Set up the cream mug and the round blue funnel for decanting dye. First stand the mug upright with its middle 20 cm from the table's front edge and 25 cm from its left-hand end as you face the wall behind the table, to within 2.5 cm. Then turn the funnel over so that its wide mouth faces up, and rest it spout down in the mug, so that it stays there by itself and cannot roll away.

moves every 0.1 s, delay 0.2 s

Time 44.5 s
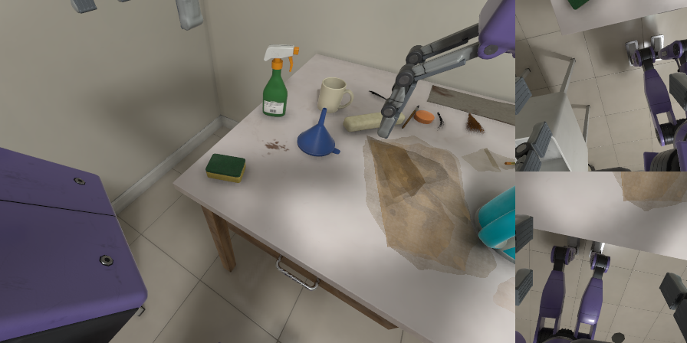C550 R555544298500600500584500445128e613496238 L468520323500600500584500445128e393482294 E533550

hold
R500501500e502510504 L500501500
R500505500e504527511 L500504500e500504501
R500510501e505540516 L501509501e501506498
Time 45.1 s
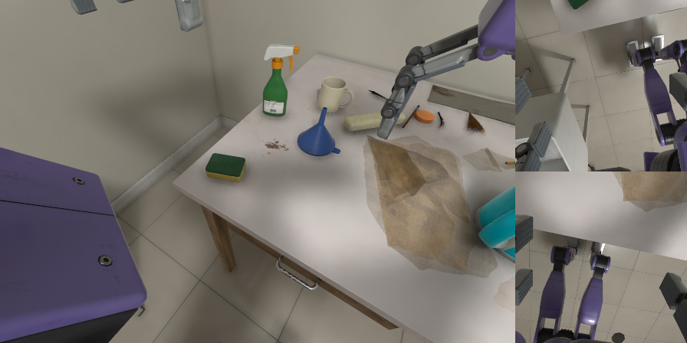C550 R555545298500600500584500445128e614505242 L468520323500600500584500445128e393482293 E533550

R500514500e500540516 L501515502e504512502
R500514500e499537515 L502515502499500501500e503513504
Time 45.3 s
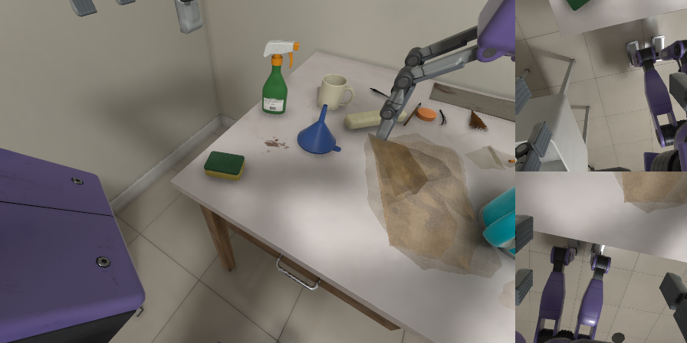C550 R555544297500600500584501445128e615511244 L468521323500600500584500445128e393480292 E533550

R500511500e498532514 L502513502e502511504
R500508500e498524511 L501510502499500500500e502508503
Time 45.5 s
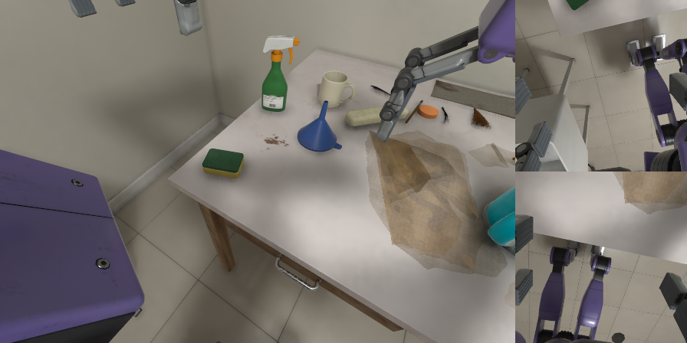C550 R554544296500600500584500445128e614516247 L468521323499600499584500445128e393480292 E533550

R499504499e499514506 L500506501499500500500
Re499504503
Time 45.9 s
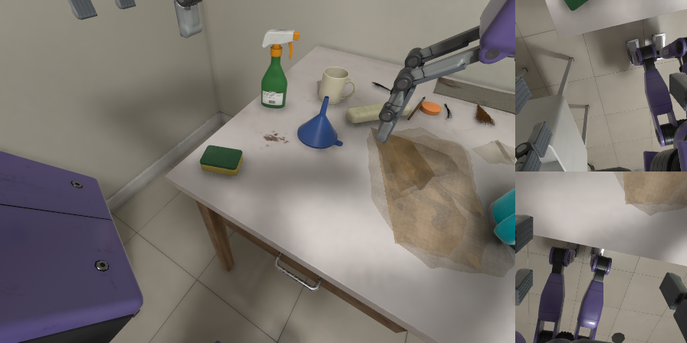C550 R554544296500600500584500445128e613520249 L467521323499600498584500445128e393480292 E533550

hold
L500501501
L502505506502500500500
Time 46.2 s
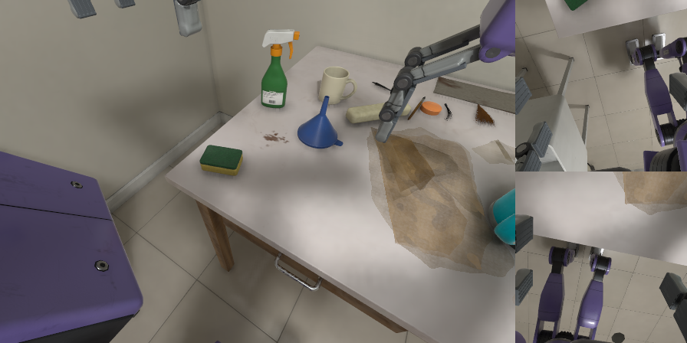C550 R554544296500600500584500445128e613520249 L467521323499600498584500445128e393480292 E533550

L504510515505500499500e499508511
L507516524508499498500e499515518
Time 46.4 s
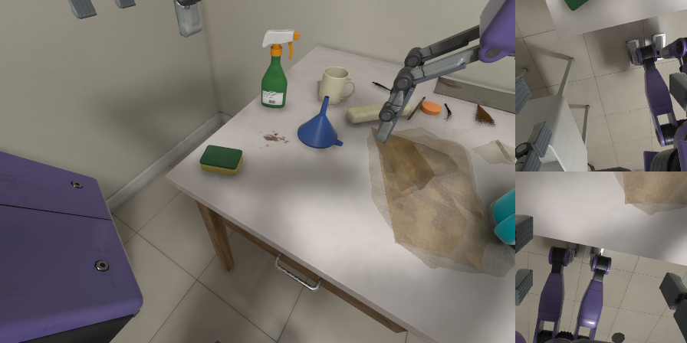C550 R554544296500600500584500445128e613520249 L468522324499600499584501445128e393480292 E533550

L511521532511499497500e499521522
L516525537514500496500e501526526
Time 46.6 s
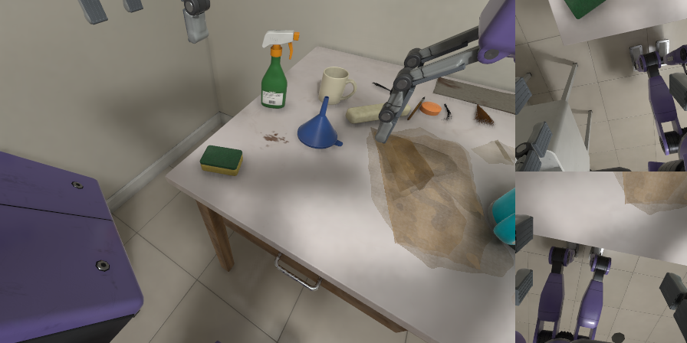C550 R554544296500600500584500445128e613520249 L469525329500600505584502446128e393484296 E533550

L521525541517500494500e501531528
L527524542518500492500e502535529
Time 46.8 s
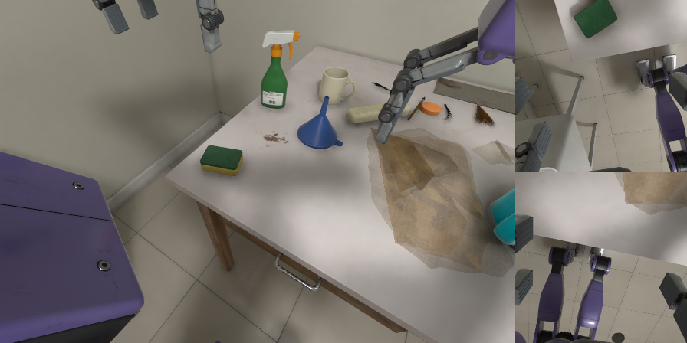C550 R554544296500600500584500445128e613520249 L472531337503599514584505447128e393489302 E533550

L532521541518501490500e504538529
L535517538519501488500e505541527
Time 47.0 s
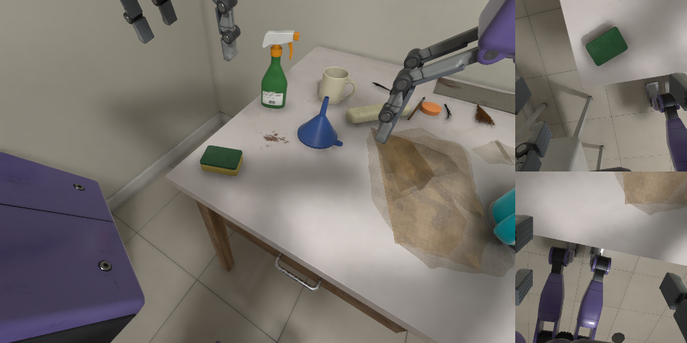C550 R554544296500600500584500445128e613520249 L478536346508596527585508447128e394497308 E533550

L537512533518502486500e506540524
R500500500 L537506526516502486500e507539522
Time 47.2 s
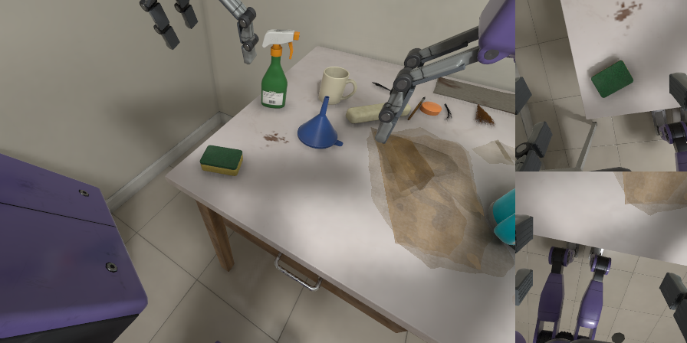C550 R554544296500600500584500445128e613520249 L485540354516591539585507448128e395505314 E533550

L534502520514502487500e508535518
L529500515512502488500e506528512
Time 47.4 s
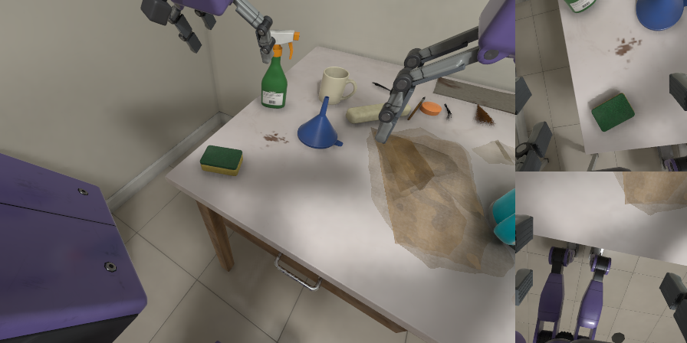C550 R554544296500600500584500445128e613520249 L493542360526583549585505447128e397514319 E533550

L522499510509501490500e504522508
L514498505506501493500e503512504
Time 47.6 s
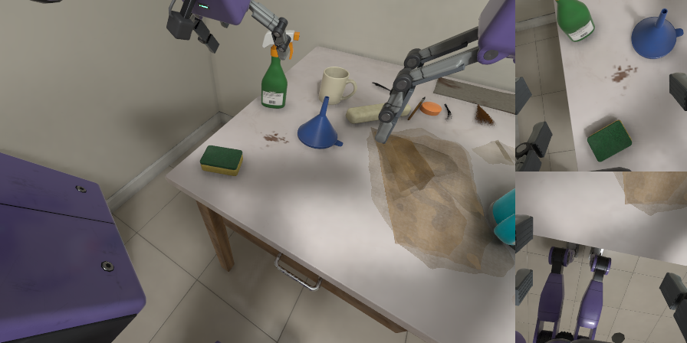C550 R554544296500600500584500445128e613520249 L499542364534576555584502446128e398520322 E533550

Le502507502
L502499500
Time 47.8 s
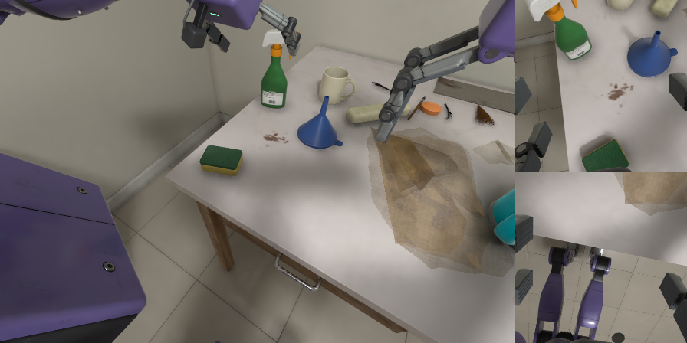C550 R554544296500600500584500445128e613520249 L502542365538572558584500446128e399523323 E533550

hold
hold
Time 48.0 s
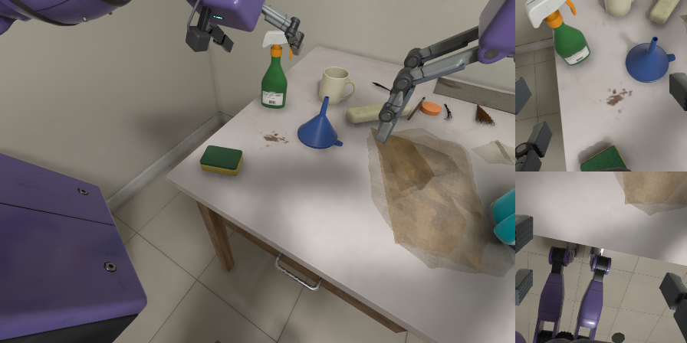C550 R554544296500600500584500445128e613520249 L503541365538571559584500445128e399524323 E533550

hold
E500492
E500471
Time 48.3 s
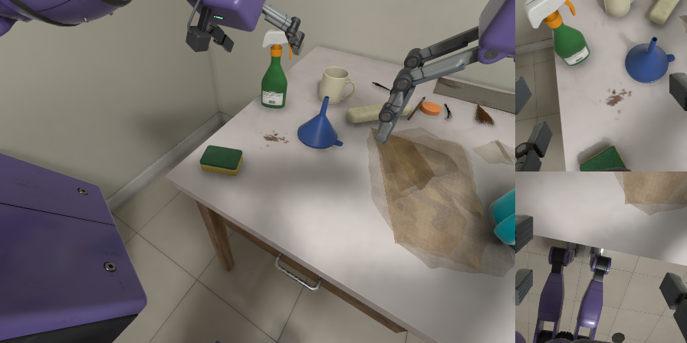C550 R554544296500600500584500445128e613520249 L503541365539571559584500445128e399524323 E533550

E500440
E500408
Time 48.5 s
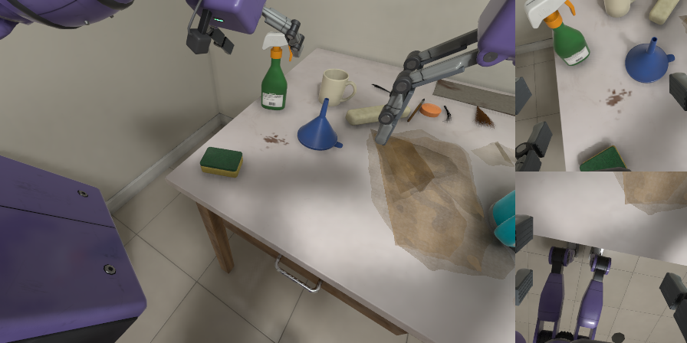C548 R554545295500600500584500445128e613521249 L503542364539571559584500445128e399525323 E533548

E486395
E436425
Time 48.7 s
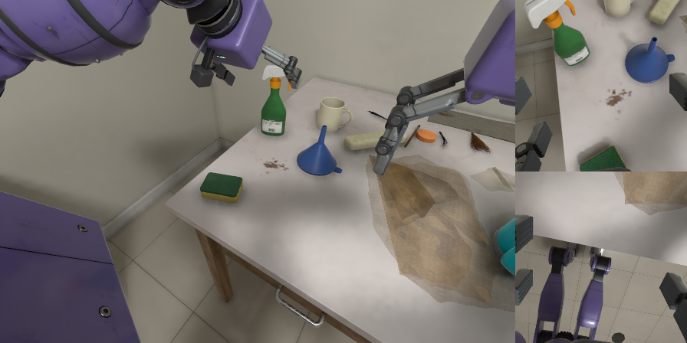C538 R554548294500600500584500445128e613525247 L503546362539571559584500445128e399528321 E533538

E410479
E429548
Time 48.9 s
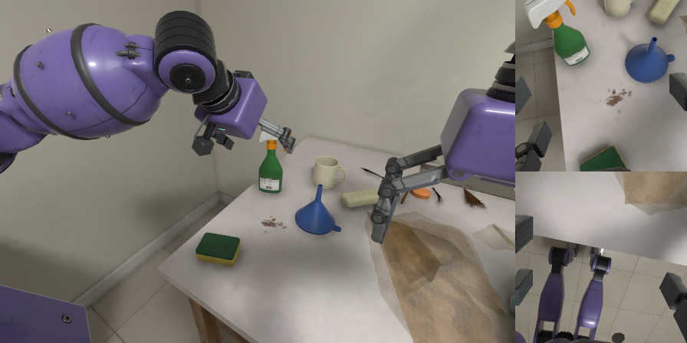C526 R549553296500600500588500452128e611530254 L493551361534571562588500452128e392533312 E529526

E462589
E487597
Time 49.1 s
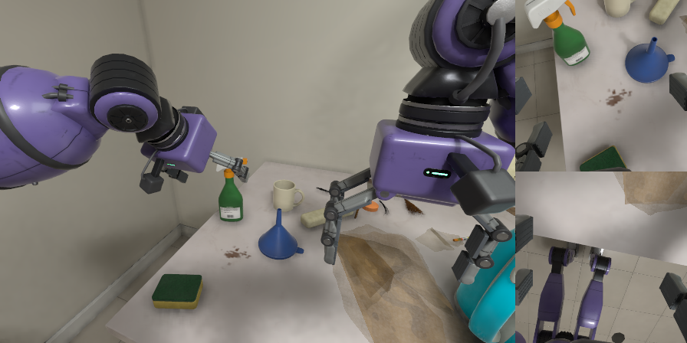C528 R533552305500600500596500471128e603529277 L465550357521571567596500471128e377532288 E517528

E496577
E499546
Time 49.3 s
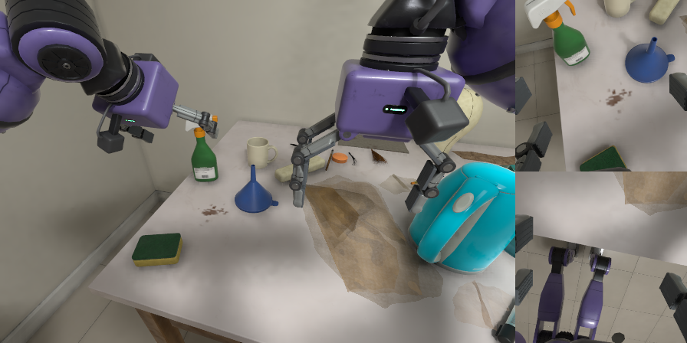C541 R530547308500600500597500475128e601524283 L460545357518571568597500475128e375527285 E514541

hold
hold
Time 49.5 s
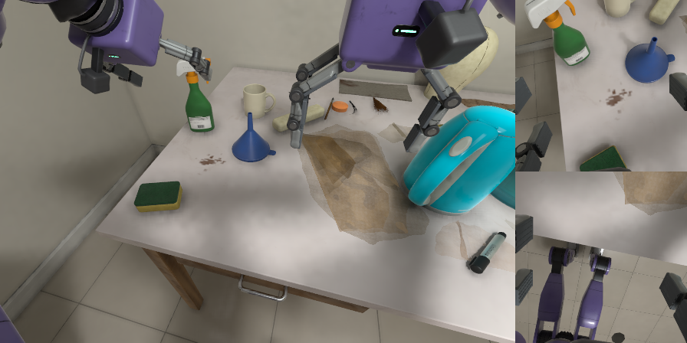C548 R530545310500600500597500475128e601521284 L460542359518571568597500475128e375524286 E514548

hold
hold
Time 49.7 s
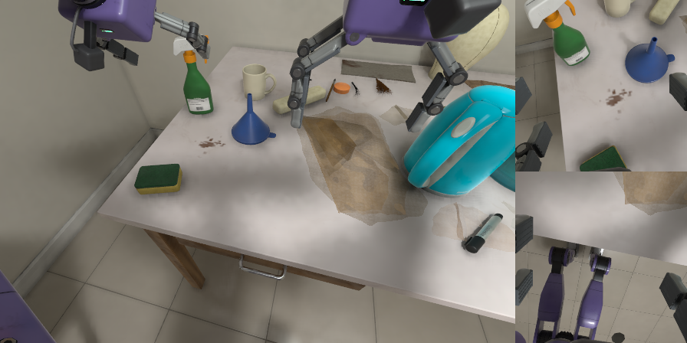C550 R530544310500600500597500475128e601520285 L460541359518571568597500475128e375524287 E514550

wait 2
L505503507501497500478
L511507516501494500500
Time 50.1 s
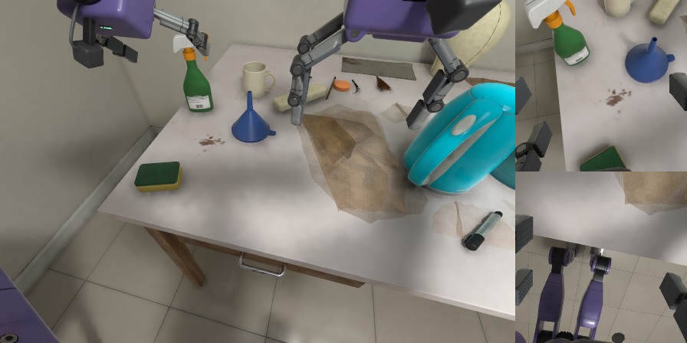C550 R530544310500600500597500475128e601520285 L460541359518571568597500475128e375524287 E514550

L519512527500491500500
L525516535500488500500
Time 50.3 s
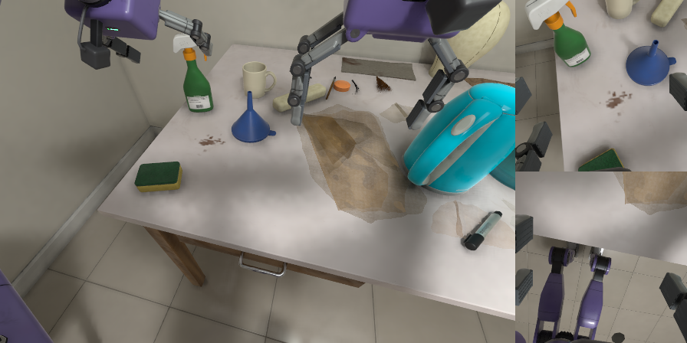C550 R530544310500600500597500475128e601520285 L462543363515570569598500479128e378527292 E514550

L530518538500487500500
L531518537501487500500
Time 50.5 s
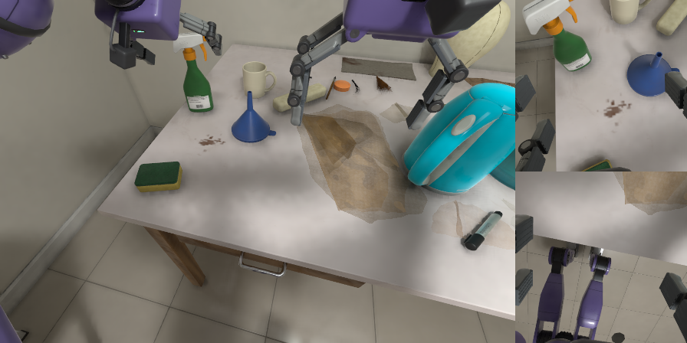C550 R530544310500600500597500475128e601520285 L467546370509571570599500488107e387535303 E514550

L530517537501486500500
L529518538501486500500
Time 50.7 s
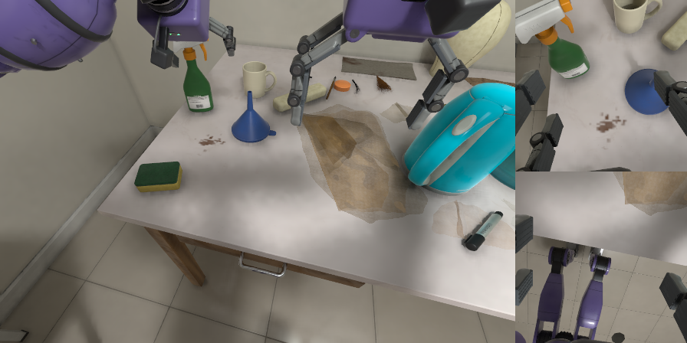C550 R530544310500600500597500475128e601520285 L474550378502571570600500497106e399540312 E514550

L529519539501486500500
L529518539501486500500e551507520
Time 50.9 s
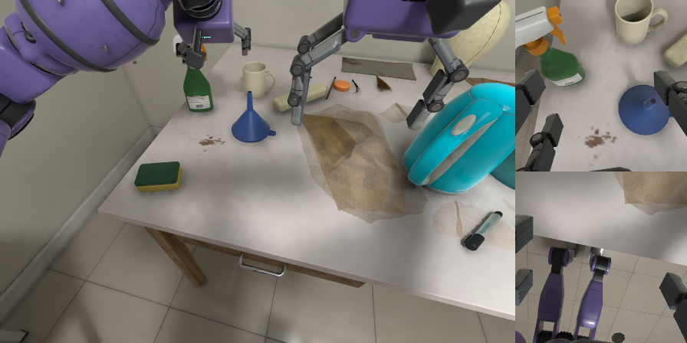C550 R530544310500600500597500475128e601520285 L480554386494571570600500508106e411544319 E514550

L529518538501486500500e552503517
L529518538501486500500
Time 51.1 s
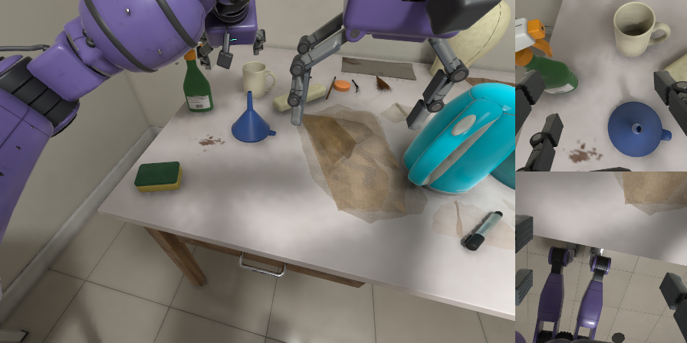C550 R530544310500600500597500475128e601520285 L487558395487571569598500519106e422545323 E514550

L529519538501487500500
L527519538501487499500
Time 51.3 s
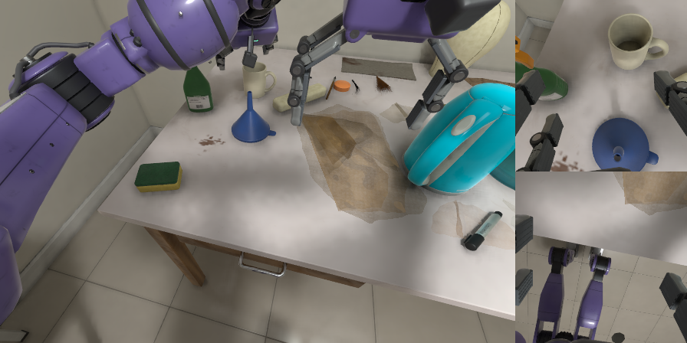C550 R530544310500600500597500475128e601520285 L493561403479571567596500529106e435546327 E514550

L523521536501488499500
L517524533502491500500
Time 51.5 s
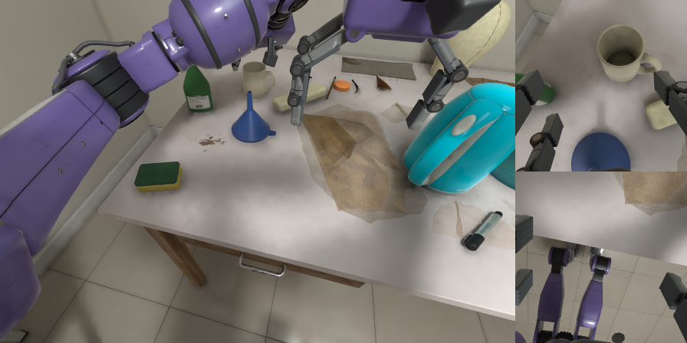C550 R530544310500600500597500475128e601520285 L500565412473571565592500539106e448545328 E514550

L505530527502495500500
L495533522501498499500
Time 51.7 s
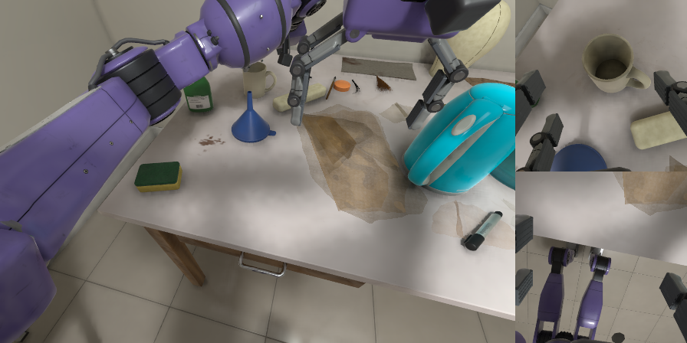C550 R530544310500600500597500475128e601520285 L504570419468571563589500545106e460544328 E514550

L491529517
L493520511
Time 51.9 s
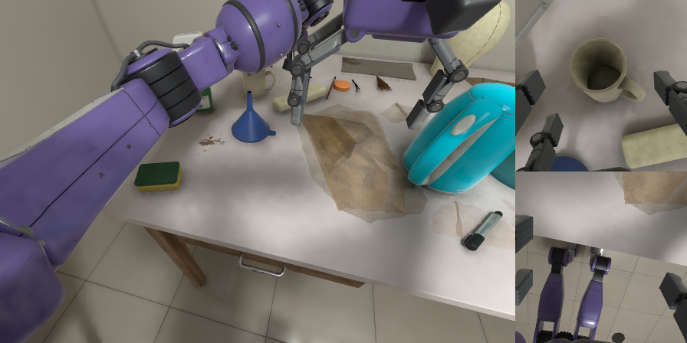C550 R530544310500600500597500475128e601520285 L503577424466571562588500547106e464546327 E514550

L496511505
hold
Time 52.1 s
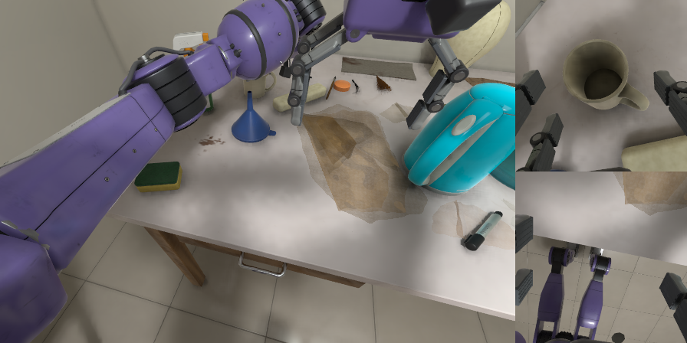C550 R530544310500600500597500475128e601520285 L502581426467571563588500547106e465547327 E514550

hold
hold
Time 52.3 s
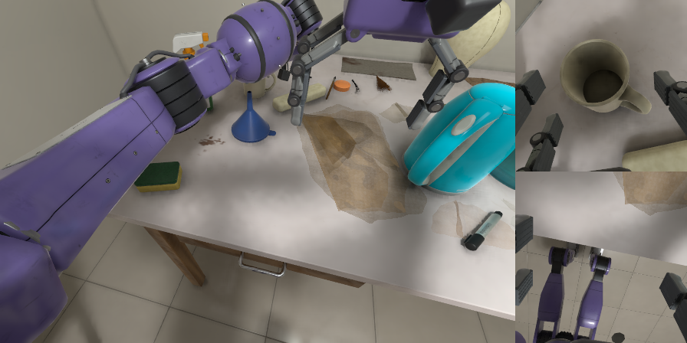C550 R530544310500600500597500475128e601520285 L502582427467570563588499547106e464548327 E514550

hold
L500501500
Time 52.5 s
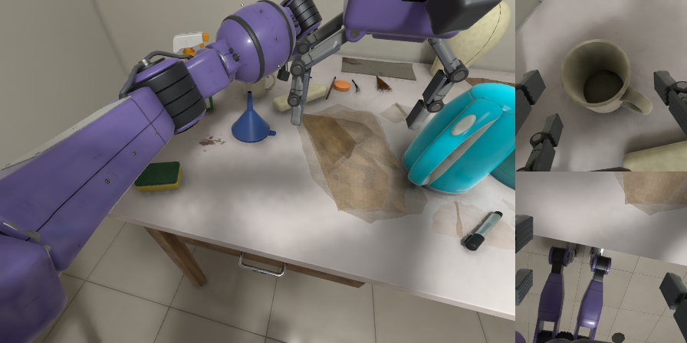C550 R530544310500600500597500475128e601520285 L502582427467570563588499547106e464548327 E514550

hold
L500501500
hold
L500501500
hold
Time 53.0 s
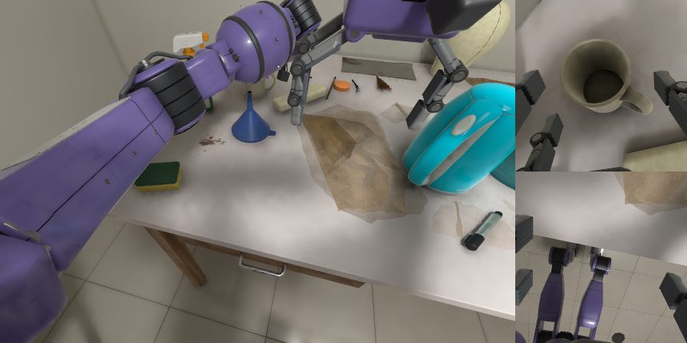C550 R530544310500600500597500475128e601520285 L502583427467571563588499547106e464548327 E514550

hold
L497504504
L493509508
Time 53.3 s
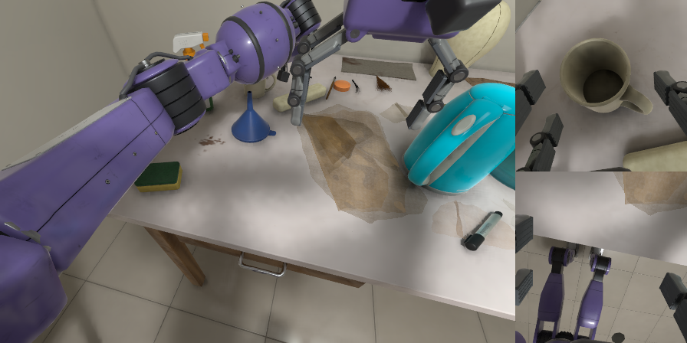C550 R530544310500600500597500475128e601520285 L502583427467571563588499547106e464548327 E514550

L490515512
L489517514
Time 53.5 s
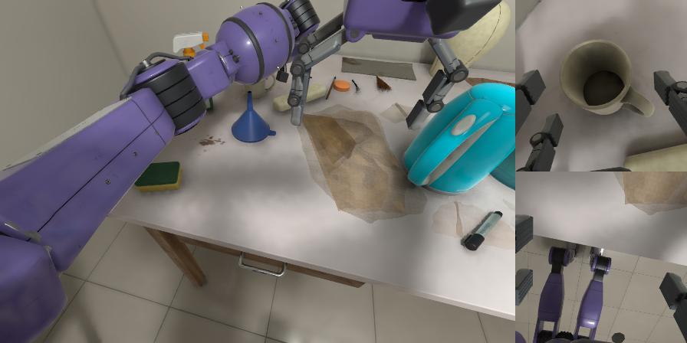C550 R530544310500600500597500475128e601520285 L500585428467571563588499547106e465549327 E514550

L492514512
L495509508
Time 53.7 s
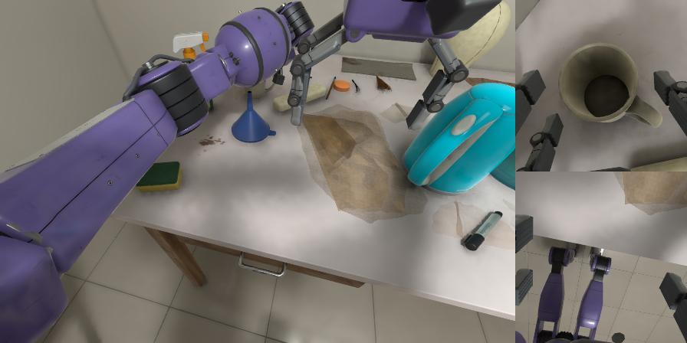C550 R530544310500600500597500475128e601520285 L498588431467571563588500547106e466549327 E514550

hold
L499501501
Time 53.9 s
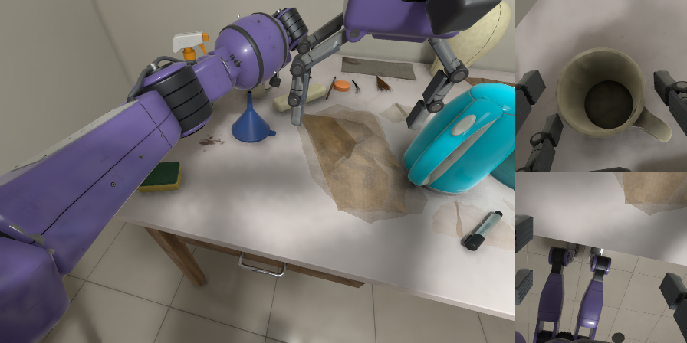C550 R530544310500600500597500475128e601520285 L497591433467571563588499547106e467549326 E514550

L500500501500500500460
hold
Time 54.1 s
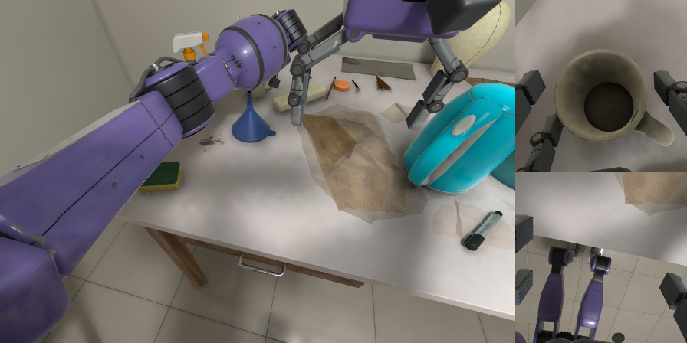C550 R530544310500600500597500475128e601520285 L497591434467571563588499547106e468549326 E514550

hold
hold
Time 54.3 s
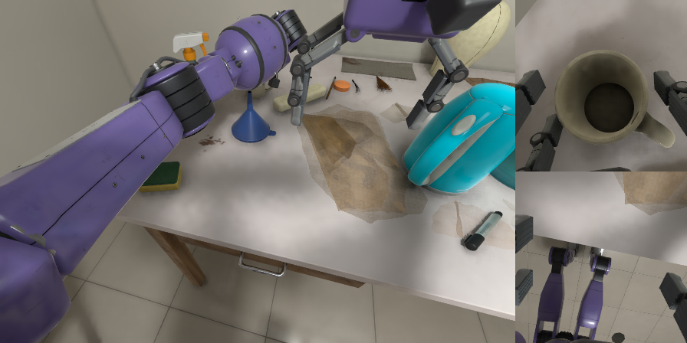C550 R530544310500600500597500475128e601520285 L497591434467571563588499547106e468549326 E514550

hold
hold
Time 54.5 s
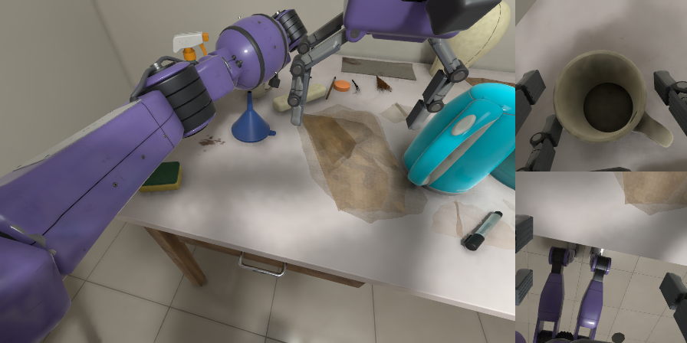C550 R530544310500600500597500475128e601520285 L497591434467571563588499547100e468549326 E514550

hold
hold
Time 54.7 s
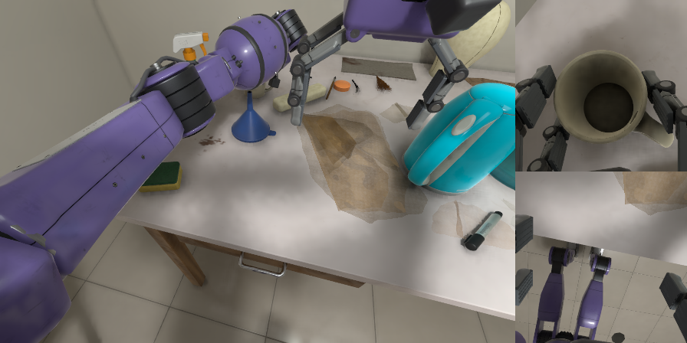C550 R530544310500600500597500475128e601520285 L497591434467571563588499547077e468549326 E514550

hold
hold
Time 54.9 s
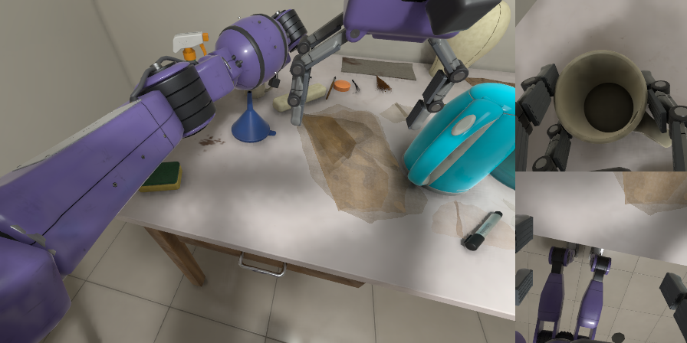C550 R530544310500600500597500475128e601520285 L497591434467571563588499547076e468549326 E514550

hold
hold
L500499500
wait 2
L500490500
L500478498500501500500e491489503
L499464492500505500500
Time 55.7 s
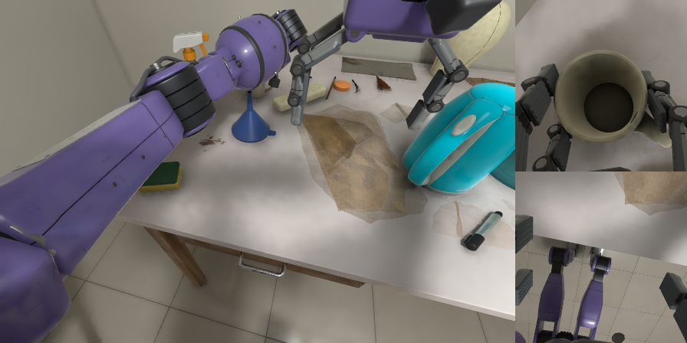C550 R530544310500600500597500475128e601520285 L497591434467571562588500547076e468548326 E514550

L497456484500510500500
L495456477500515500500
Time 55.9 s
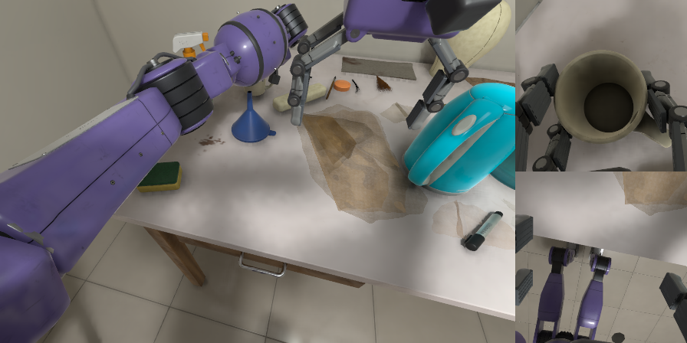C550 R530544310500600500597500475128e601520284 L497585433468570563589500546077e462546327 E514550

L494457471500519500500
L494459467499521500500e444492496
